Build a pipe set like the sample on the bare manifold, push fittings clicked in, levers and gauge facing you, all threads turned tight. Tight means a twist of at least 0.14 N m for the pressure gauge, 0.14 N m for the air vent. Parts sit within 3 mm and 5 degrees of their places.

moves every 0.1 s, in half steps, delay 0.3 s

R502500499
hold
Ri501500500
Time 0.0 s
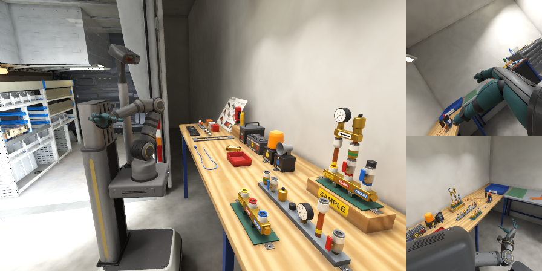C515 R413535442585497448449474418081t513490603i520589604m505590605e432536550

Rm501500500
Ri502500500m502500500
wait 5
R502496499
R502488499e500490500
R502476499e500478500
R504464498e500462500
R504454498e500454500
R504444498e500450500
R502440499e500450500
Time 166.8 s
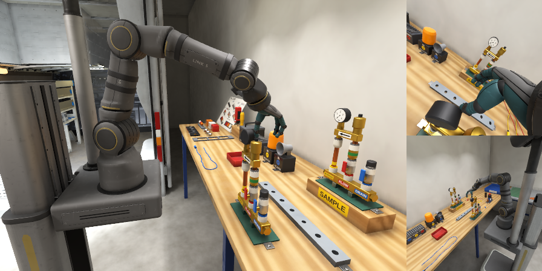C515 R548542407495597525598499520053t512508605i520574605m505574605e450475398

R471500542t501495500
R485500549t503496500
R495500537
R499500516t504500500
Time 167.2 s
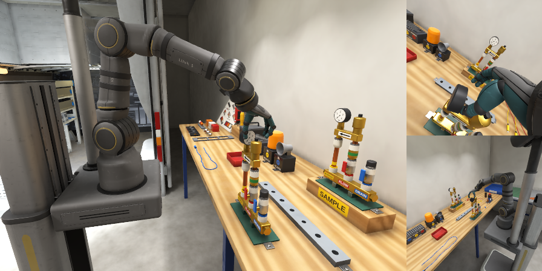C515 R539542409496597525598499521057t509505604i520574605m505574605e442473400

R492500488
R486502469500496500500t503502500
R487504473500470500500t502502500
R495506485500442500500t500504500i500497500m500497500
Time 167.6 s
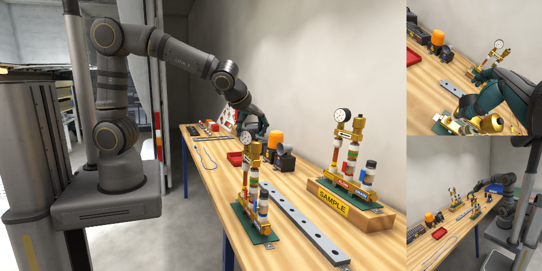C515 R538542415495597525598499521061t512501604i520574605m505574605e441473400

R503508496500420500500t499507500i500495500m500495500
R506508499500420500500i500495500m500495500
R504504500500442500500t499506500i500495500m500495500
Rt500504500i500498500m500498500
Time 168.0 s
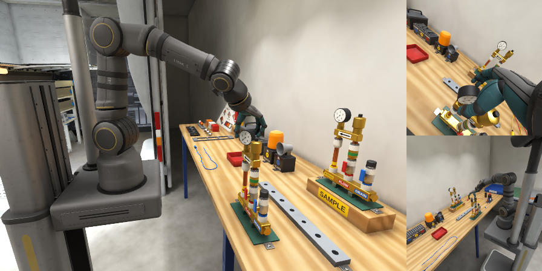C515 R536543411490597523591500541056t514504604i520573605m505573605e446474399

Rt500510500i500495500m500496499
Rt500501500i500499500m500499500
Rt500507500i500495500m500495500
Rt500497500i500501500m500500501
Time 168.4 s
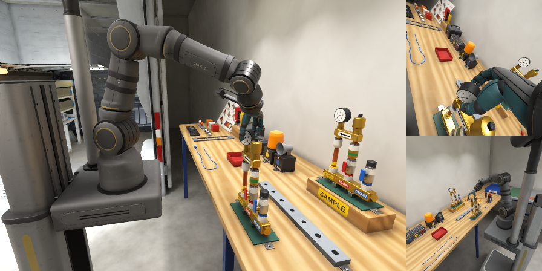C515 R536543411483597519574499567044t513511604i520568605m505568605e453476397

R500500500501500502500m500501500
R497500499t500501500i500497500m500497500
Rt500504500i500495500m500495500
Ri500495500m500495500
Rt500504500i500495500m500495500
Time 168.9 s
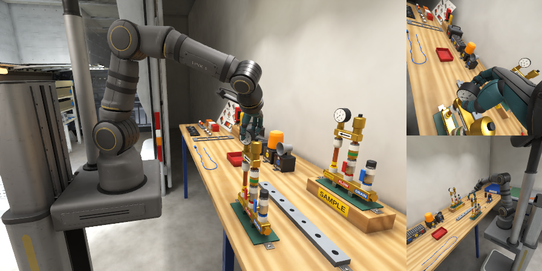C515 R536543411483597519574500567040t513513604i520566605m505566605e454476397

Rt500504500i500495500m500495500
Rt500504500i500495500m500495500
Rt500504500i500495500m500495500
Rt500504500i500497500m500497500
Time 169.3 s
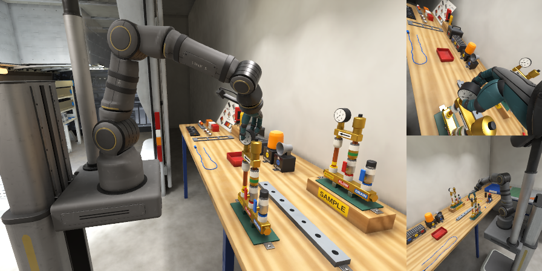C515 R535543411483597519574500567030t513518604i520560605m505560605e453476397

Rt500504500i500500499m500500499
Rt500504500m500501499
Rt500504499i499496499m500496499
Rt501514496i499489498m500490497
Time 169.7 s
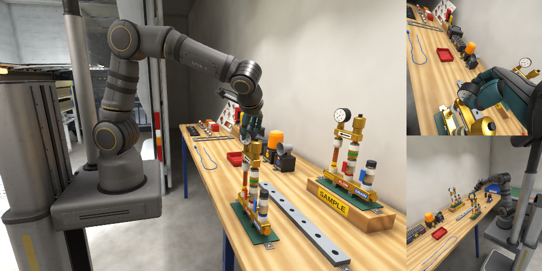C515 R536543411483597519574500567020t513523604i520556606m505556606e453476397

Rt502523491i498484496m499485495
Rt503526488i498484494m499485493
R500498500500504500500t503527488i497484494m499485493
R499498498500516500500
R499498498500528500500
R499498498500538500500
R499498498498542501500
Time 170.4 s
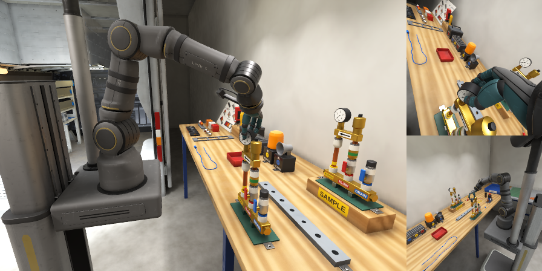C515 R536543411483597520574500567016t513525604i520554605m505554605e453476397

R498498496498544501500
R498498496500544500500
R498498496500542500500
R500498496500542500500
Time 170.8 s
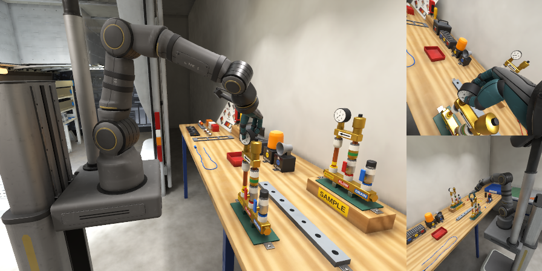C515 R536543411487597523588500548016t512525604i519553605m505554605e446474399

R500498496500542500500
R500500496500544500500
R498500496500544500500
R500500496500542500500t509527488i499486495m499483492
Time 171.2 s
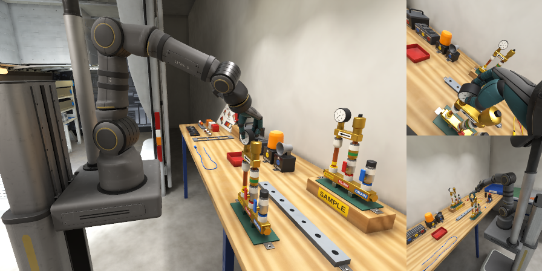C515 R535543411493597525596500528016t510526604i519553605m505555605e441473400

R500500496500530500500
hold
hold
Rt511526488m497481491
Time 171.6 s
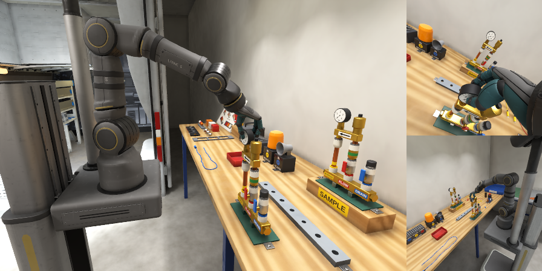C515 R535543411500597526600500500015t508526603i520552605m506556606e435473401

hold
Rt512527488
R499500494500508500500
R499498494500512500500
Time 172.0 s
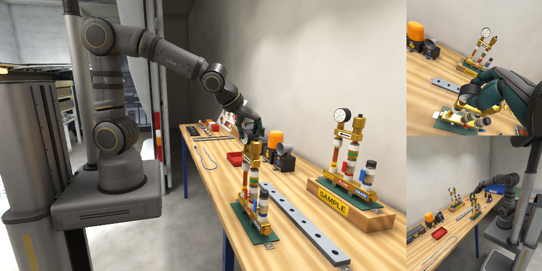C515 R535543411501596526600500496016t508526603i521552605m505556606e435473402

hold
R500498496t512528488m501482492
hold
hold
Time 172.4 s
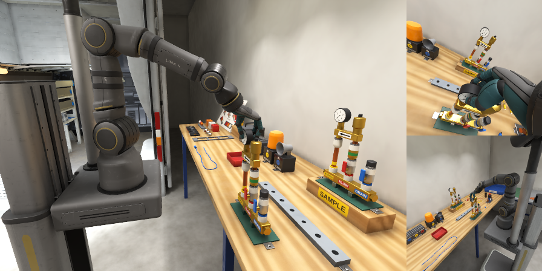C515 R535543411502596526600500492016t510525604i521552605m503556606e434473402

hold
R501500497499480503500t509522492i497489496m500486494
R501500497499462503500t503508498i499496499m500495498
R503498496501462502500t500499500i500501500m500501500
R501498497500478500500t499499500
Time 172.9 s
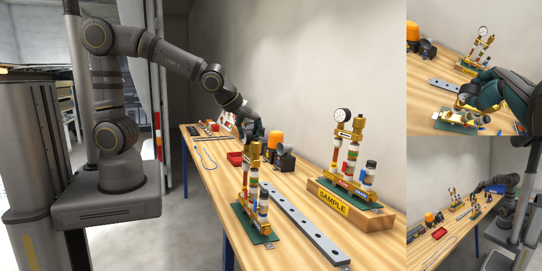C515 R535543411502597526600500493016t511525604i521552605m505555606e434473402

Rt499498499i500501499m500502500
Rt499498500i500501500m499503500
Rt500495500i500505500m500506500
Rt501490501i500512500m500510500
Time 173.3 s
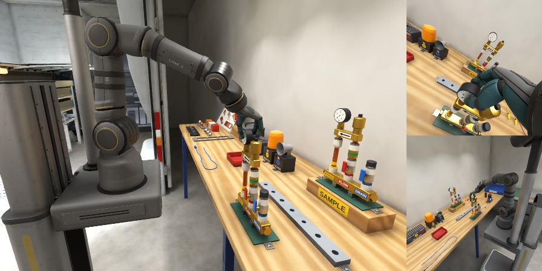C515 R535543411497597526599500510021t511523604i521555606m505557606e437473401

Rt501489500i499513499m501510499
Rt501492500i499508499m501506499
Ri499503500
R502498499t501499500i499499500m500499500
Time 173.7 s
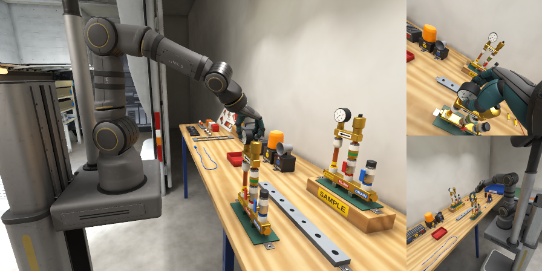C515 R535543411497597526599500510036t512516604i521564606m504565606e437473401

R502482499
R502464499i500499500
R502442495498498501500
R504430489496496500500
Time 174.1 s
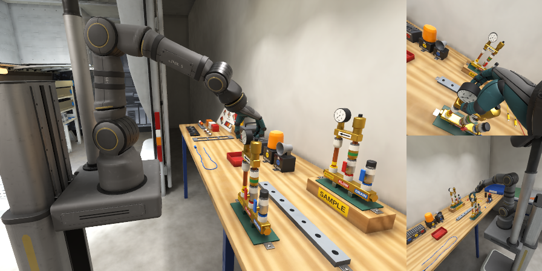C515 R535542411497597526599500510045t513511604i520568605m505568605e437473401

R507438477489488496500
R510458464484482494500
R512484455478474495500
R514500449475472494500
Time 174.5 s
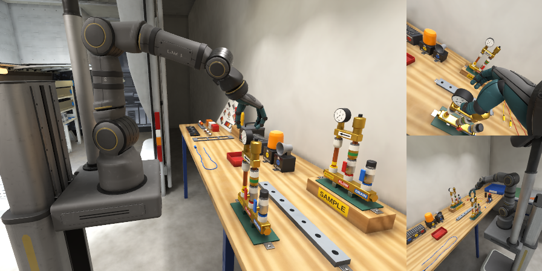C515 R536533410497597524599500512044t513511604i520568605m505567605e436473401

R514514449475472494500
R511524453477474493500
R508530465482482495500
R506532480489488496500
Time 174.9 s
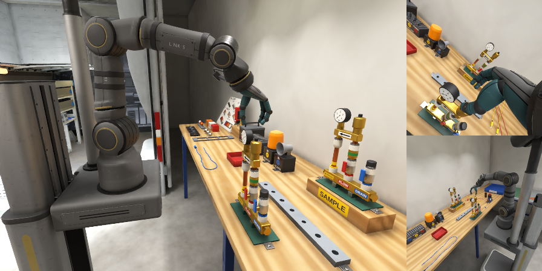C515 R538530400498600509596500529044t513511604i520568605m505567605e438473400

R504524489
hold
hold
hold
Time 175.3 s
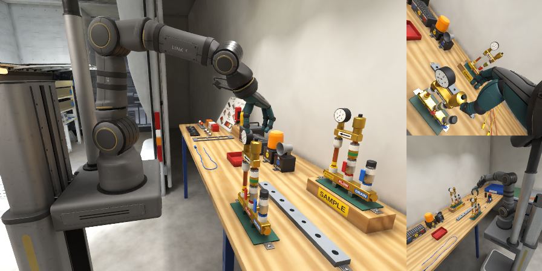C515 R539536395500600500593500537044t513511604i520568605m505567605e441473399

R501512502
R501524502
R501538502
R500544500
R500540500
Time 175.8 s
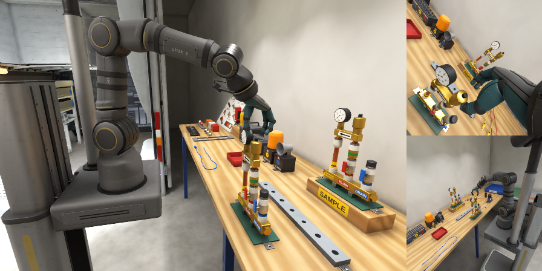C515 R539537395500600500593500537044t513511604i520568605m505567605e441473399

R500532500
R500518500
R500510500
hold
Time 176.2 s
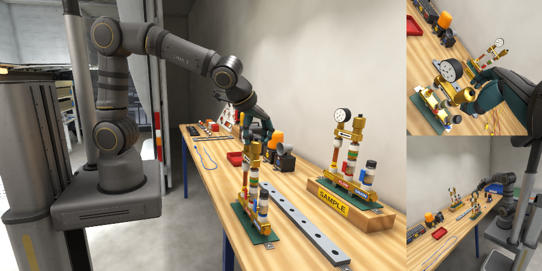C515 R539544395500600500593500537044t513511604i520568605m505567605e443473399

R502500499t500503500i500497500m500497500
Rt500505500i500495500m500495500
Rm500495500
Rt500504500i500495500m500495500
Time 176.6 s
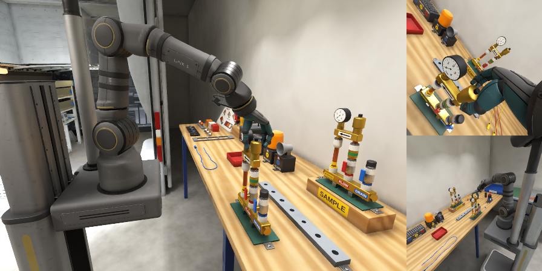C515 R538546395500600500593500537044t513511604i520568605m505567605e443474399

Rt500504500i500496500m500495500
Ri500496500m500495500
Rt500504500i500496500m500495500
Ri500496500m500501500
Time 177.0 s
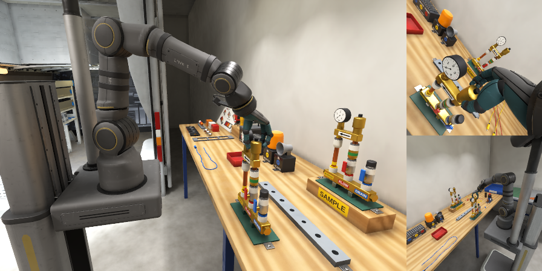C515 R538546395500600500593500537033t513516604i520562605m505561605e443474399

Rt500499500i500496500m500501500
Rt500505499i499498499m500496498
Rt501512498i499496499m500492498
Rm500493498
Rt501512497i499494499
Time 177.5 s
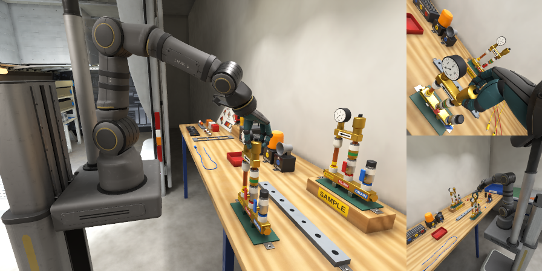C515 R539546395500600500593500537026t513519604i520558605m505558605e443474399

R504500500
R507500501
R510500502
R512500501
R510500502t501515496m500494498
Rt501518496i500495498m500494498
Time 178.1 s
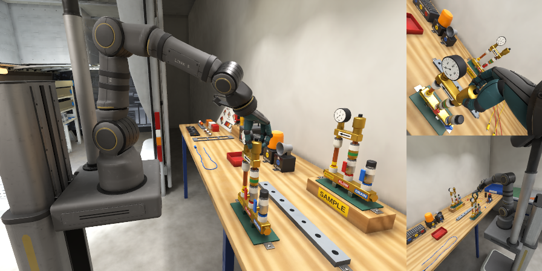C515 R539546395500600500593500537026t513519604i520557605m505557605e444474399

Rt501520495i500495498m500494498
hold
Ri499495499
Rt501515496i499496499m500495498
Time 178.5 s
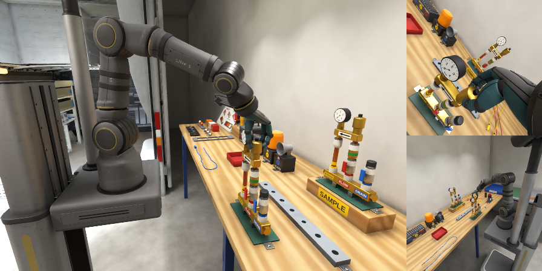C515 R540546396500600500593500538025t513518604i520556604m505556605e445474399

R502500499t500505499i500499499m500498499
R496498497t500499500i500501500m500501500
Rt500499500m500501500
Rt500498500i500502500m500502500
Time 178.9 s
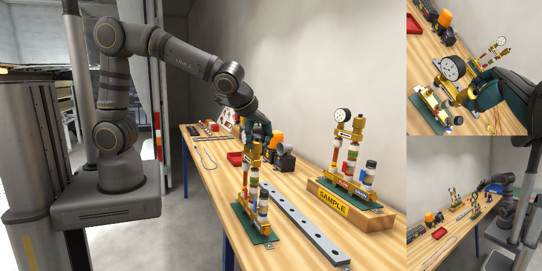C515 R540546396500600500593500538026t513517604i520556604m506556605e445474399

Rt500497500i500502500m500502500
R500498500t500495500i500506500m500507500
R500482500t500494500i500509500m500510500
R500462500t500496500m500508500
